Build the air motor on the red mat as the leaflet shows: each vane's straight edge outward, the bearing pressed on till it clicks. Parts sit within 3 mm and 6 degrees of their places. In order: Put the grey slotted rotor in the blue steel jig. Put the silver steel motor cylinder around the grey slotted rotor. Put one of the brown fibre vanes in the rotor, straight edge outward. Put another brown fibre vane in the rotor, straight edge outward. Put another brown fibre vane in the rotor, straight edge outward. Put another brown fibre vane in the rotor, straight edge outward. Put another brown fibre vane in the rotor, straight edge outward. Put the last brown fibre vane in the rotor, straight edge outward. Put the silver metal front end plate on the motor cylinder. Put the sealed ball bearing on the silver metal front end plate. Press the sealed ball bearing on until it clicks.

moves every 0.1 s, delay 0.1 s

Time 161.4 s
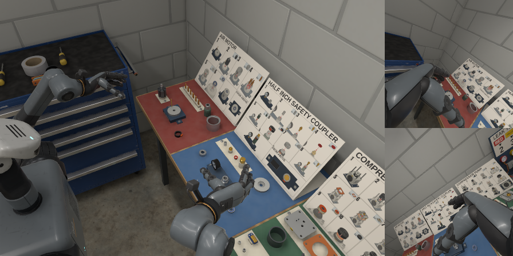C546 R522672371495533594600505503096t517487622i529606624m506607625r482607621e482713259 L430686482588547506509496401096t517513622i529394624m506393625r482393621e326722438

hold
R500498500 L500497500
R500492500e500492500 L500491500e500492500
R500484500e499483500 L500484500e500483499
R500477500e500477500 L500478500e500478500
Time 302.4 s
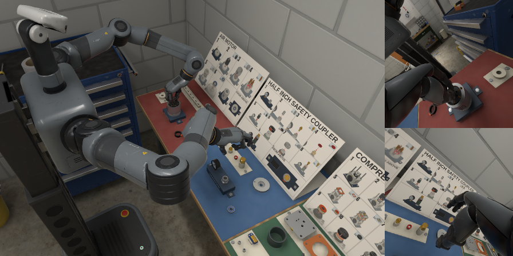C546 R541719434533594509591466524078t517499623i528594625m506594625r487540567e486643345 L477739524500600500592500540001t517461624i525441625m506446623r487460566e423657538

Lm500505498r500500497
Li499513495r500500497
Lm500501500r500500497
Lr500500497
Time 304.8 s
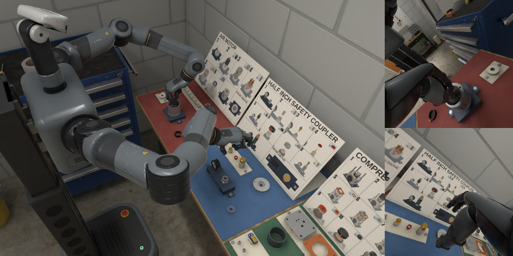C546 R541719434533594509591466524078t517499623i528594625m506594625r487540567e486643345 L477739524499600500596501527000t517459623i525441625m506452622r486457557e424657536

L500498499500503500500
L501499499500504500500
L501499499500503500500
L500499500
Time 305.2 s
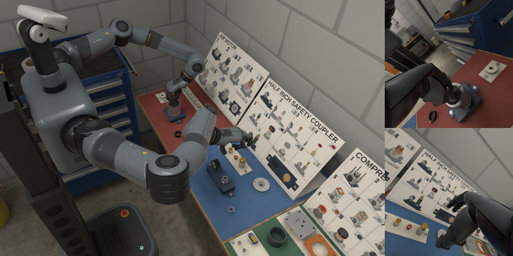C546 R541719434533594509591466524078t517499623i528594625m506594625r487540567e486643345 L477739523500600500597500523000t517459623i525441625m506452622r486457557e425656536

L500500500500501500500t502485494i499513495m500502499
Lt502488496i499511496m500501500
hold
hold
Lt501493498i500506498
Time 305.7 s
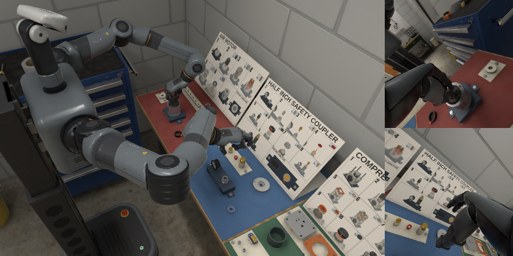C546 R541719434533594509591466524078t517499623i528594625m506594625r487540567e486643345 L477739523499600500598501522000t517460623i525440625m506452622r486457557e425656536

Lt500500499i500501500m500500499
Lt500501500i500499500m500499500
Lt500501500i500499500m500498500
Lt500502500i500498500m500497500
Lt500502500i500498500m500496501
Lt500509500i501492499m500486502r500501504
Lt500512500i501488499m500481502r500501505
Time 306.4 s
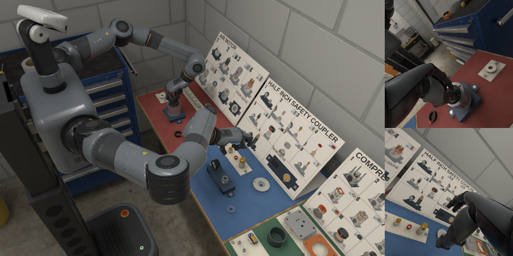C546 R541719434533594509591466524078t517499623i528594625m506594625r487540567e486643345 L477739523500600500598500522004t517463623i525437625m506448622r486457557e425656536

Li501491499m500480501r500501505
Li500498500m500491501r500501505
Li500504500m500500501r500501504
Lr500501504
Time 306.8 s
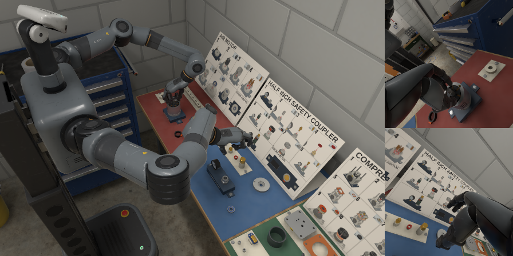C546 R541719434533594509591466524078t517499623i528594625m506594625r487540567e486643345 L477739523500600500598500522029t517474623i526428624m506429624r487459564e425656536

hold
hold
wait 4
L499497500
L499493500
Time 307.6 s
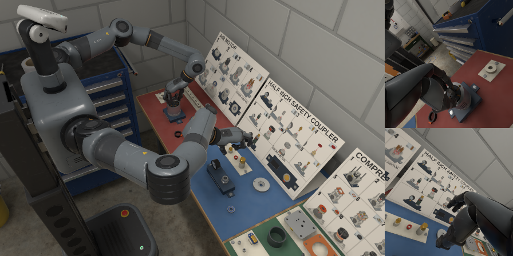C546 R541719434533594509591466524078t517499623i528594625m506594625r487540567e486643345 L477739523500600500598501522026t516474623i525432624m506432624r487459567e425656536

L500486500
L500479500
L500475499
L499475499
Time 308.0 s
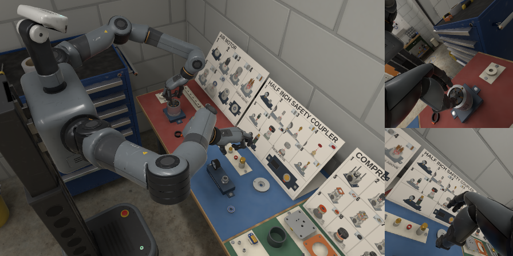C546 R541719434533594509591466524078t517499623i528594625m506594625r487540567e486643345 L477732524500600500598500522026t516474623i525432624m506432624r487459567e423652537

L499480500
L500486500
L500493500
hold
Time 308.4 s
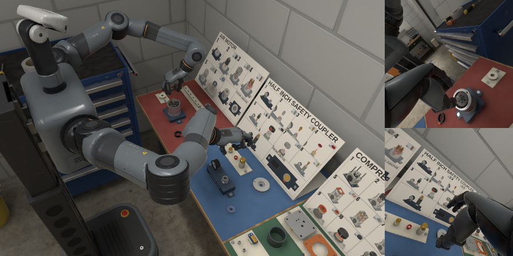C546 R541719434533594509591466524078t517499623i528594625m506594625r487540567e486643345 L477724524500600500598500522026t516474623i525432624m506432624r487459567e422649537

hold
hold
R504503497t500499500i500502500m500502500 L499499503500504499500
R509507494500500501500 L497498508501509499500
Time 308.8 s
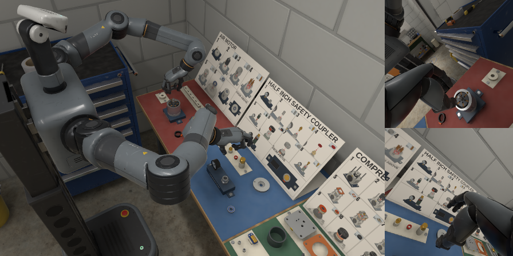C546 R541719434533594509591466524079t517499623i528594625m506594625r487540567e486643345 L477724524500600500598500519026t516474623i525432624m506432624r487459567e422648537

R517514489499499504500i500501500 L495497516503517499500
R525520484498498505500t500499500 L492497523504525499500
R532526479498498506500 L491496529505532500500e489480503
R534529478499498506500 L490495533507537500500
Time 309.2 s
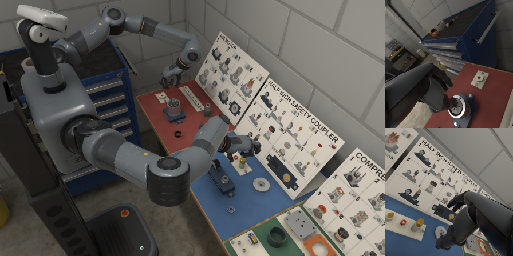C546 R551728427526596507592473527081t517498623i528595625m506595625r487540567e487645345 L474723534503600504599498484026t516474623i525432624m506432624r487459567e418643539

R532531479499498506500 L489495535508539501500
R527530482499499505500 L488495535508538501500
R520527487499499504500 L488495535508538502500
R514523491 L488495535509538503500
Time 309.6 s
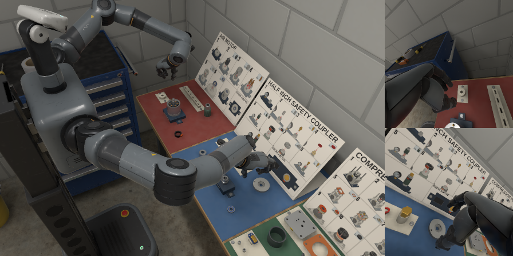C546 R563741420518598506594481530081t517498623i528595625m506595625r487540567e490649348 L469721549508599512573502432026t517474623i525432624m506432624r487459567e408634542

R508517495500500501500 L488496535509538504500
R503510497 L488496535510538504500
R501504498500500500500 L488496535510537505500e460488507
L488496534510537505500e456493507
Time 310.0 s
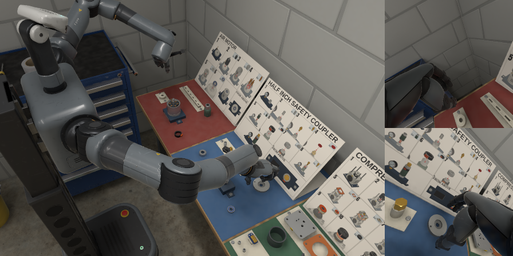C546 R565746418517598506594483530081t517498623i528595625m506595625r487540567e492651350 L465719565512597520524517404026t517474623i525432624m506432624r487459567e392628546

L488496534511537506500e448504510
L488497534511536506500e443513510
L488498532510533506500e446515505
R500500501 L490498527509528506500e454514501
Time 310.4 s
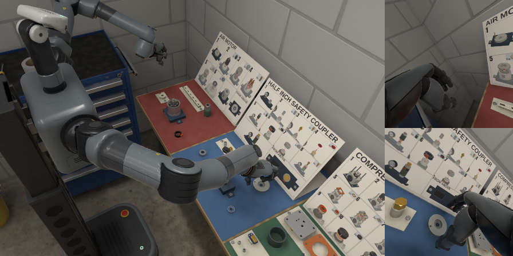C546 R565746418517598506594482530081t517498623i528595625m506595625r487540567e492651350 L460718579517595527471531410026t517474623i525432624m506432624r487459567e369631549

L493499519507520504500e468513500
L496499512505512502500e480508499
L498499506
L499499502501501500500
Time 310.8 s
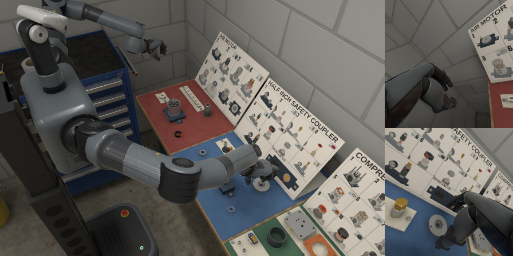C546 R565746418517598506594482530081t517498623i528595625m506595625r487540567e492651350 L458717585519593530451536420026t517474623i525432624m506432624r487459567e359635549

L500500500500500500500
hold
L500500500
R501503500499500502500
R503506501498500505500
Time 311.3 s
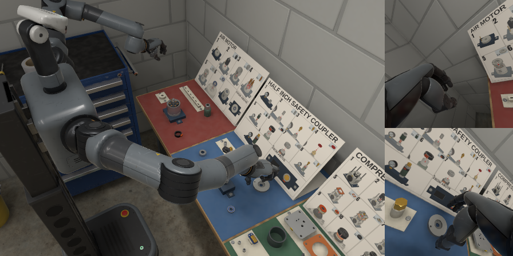C546 R565747418516599505594484530081t517498623i528595625m506595625r487540567e492651350 L458717585519593530451536420026t517474623i525432624m506432624r487459567e359635549

R506512502498500508500
R508517502497500509500
R508519503497500508500
R507518502498500506500
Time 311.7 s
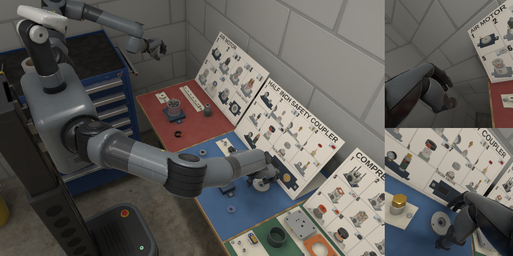C546 R568753419503600501595497530081t517498623i528595625m506595625r487540567e496654357 L458717585519593530451536420026t517474623i525432624m506432624r487459567e359635549

R503515501499500504500
R501512500
R500507500
R500503499
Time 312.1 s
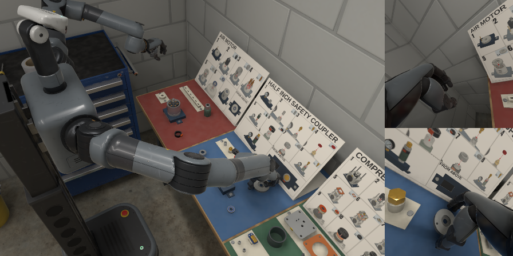C546 R569759419500600500595500530081t517498623i528595625m506595625r487540567e498658360 L458717585519593530451536420026t517474623i525432624m506432624r487459567e359635549

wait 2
R500501500
hold
R499502500
R499503500
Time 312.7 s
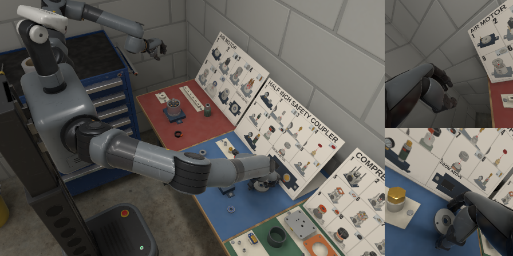C546 R569759419500600500595500530081t517498623i528595625m506595624r487540567e498658360 L458717585519593530451536420026t517474623i525432624m506432624r487459567e359635549

R500500500
hold
hold
hold
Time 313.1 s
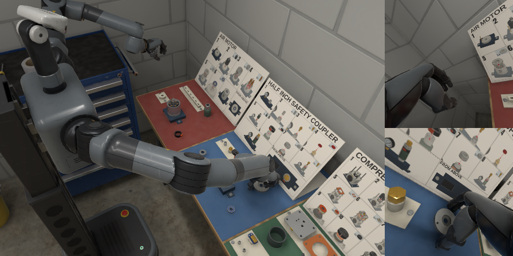C546 R569759419500600500595500530081t517498623i528595625m506595624r487540567e498658360 L458717585519593530451536420026t517474623i525432624m506432624r487459567e359635549

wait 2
Rt500504500i500498500m500497500
Rt500506500i500496500m500495500
Rt500506500i500496500m500495500
Rt500506500i500496500m500495500
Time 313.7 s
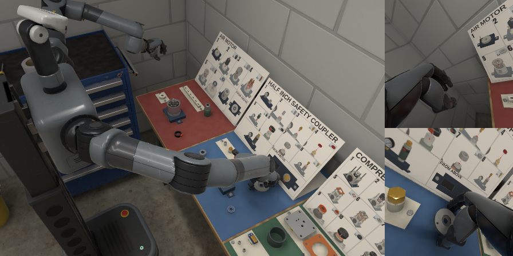C546 R569759419500600500595500530073t517503623i528592625m506592624r487540567e498658360 L458717585519593530451536420026t517474623i525432624m506432624r487459567e359635549

Rt500506500i500495500m500495500
Rt500505500m500495500
Rt500505500i500495500m500495500
Rt500500501i500495500m500495500
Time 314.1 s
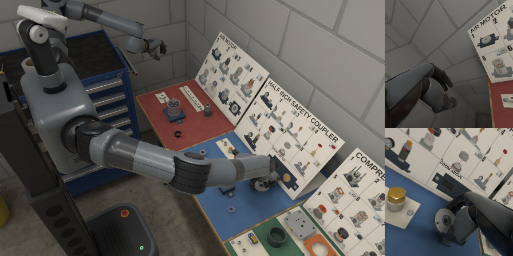C546 R569759419500600500595500530063t517508623i527587625m506587624r487540567e498658360 L458717585519593530451536420026t517474623i525432624m506432624r487459567e359635549

Ri500501500m500495500
Rt500506500i500499500m500499500
Rt501516499i500496500m500497500r500500498
Rt502523497i499490500m500493499r500500497
Rt502522497i499489500m500491499r500500497
Rt501522497i499488499m500489498r500500497
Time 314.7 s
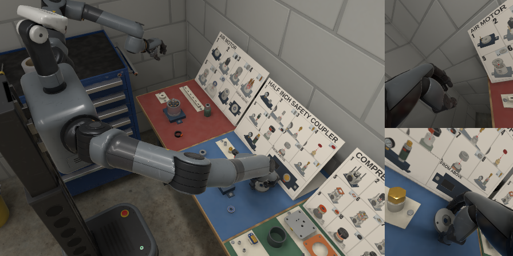C546 R569759419500600500595500530059t517511624i527587625m506585624r487540564e498658360 L458717585519593530451536420026t517474623i525432624m506432624r487459567e359635549

R500500500i499487499r500500497
R500498500r500500497
R499494500r500500497
R499485501
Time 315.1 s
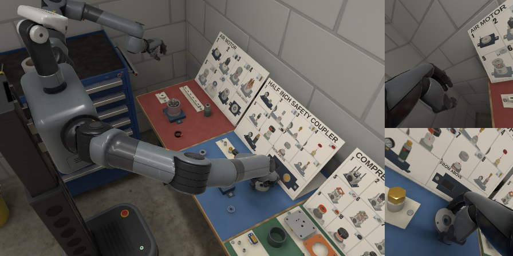C546 R569758419500600500595500530059t516511624i527586625m506585624r487540560e498657359 L458717585519593530451536420026t517474623i525432624m506432624r487459567e359635549

R498475502t503522497r500501497
R497465504
R494459507500501500500
R489456513500502500500t502522497r500501499
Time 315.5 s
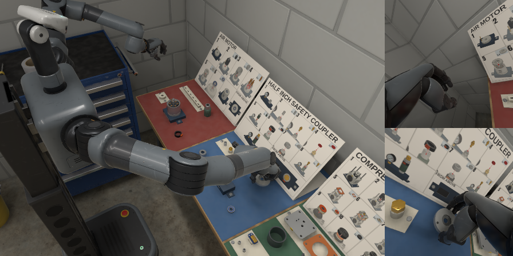C546 R567744421500600500596500530059t517510624i527586625m506585624r487541557e495651355 L458717585519593530451536420026t517474623i525432624m506432624r487459567e359635549

R483458520500503500500
R475465528500505500500
R469474536500506501500
R464484543499507501500e508490519
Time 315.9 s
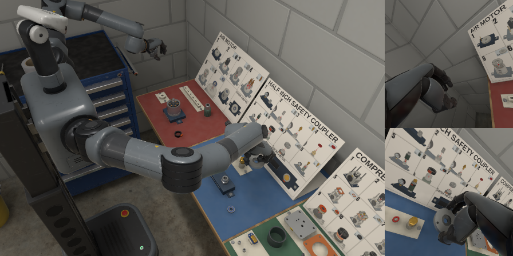C546 R557729432500600501597500523059t517510624i527586625m506585624r487542557e494645355 L458717585519593531451536420026t517474623i525432624m506432624r487459567e359635549

R461492547499508500500e512492528
R458497549499508500500e514495535
R457500549500508501500
R457500550500508500500
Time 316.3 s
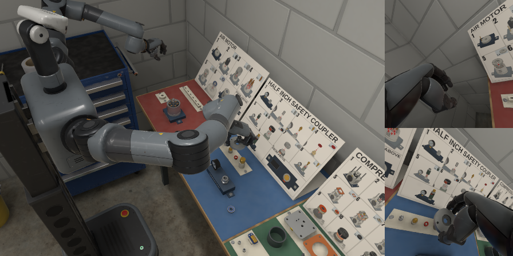C546 R540727453500600500599500511059t517510624i527586625m506585624r487542557e499643370 L458717585519593531451536420026t517474623i525432624m506432624r487459567e359635549

R458501549499508500500
R458500549500508500500
R457501549500508500500
R458501548500508500500
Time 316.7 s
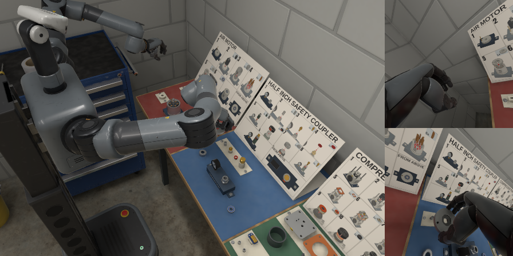C546 R521727474500600500600500498059t517510624i527586625m506585624r487542557e503645393 L458717585518593531451536420026t517474623i525432624m506432624r487459567e359635549

R458501549500508501500e493506560
R457500549500508501500
R457500549500508500500
R458501549500508500500
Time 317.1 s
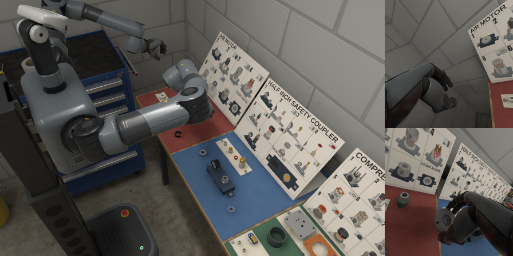C546 R503728496500600500599500486059t517510624i527586625m506585624r487542557e497649418 L458717585518593530451536420026t517474623i525432624m506432624r487459567e360635549

R458501548500508500500
R458501548501508500500
R461501545501507499500
R467503537500506500500
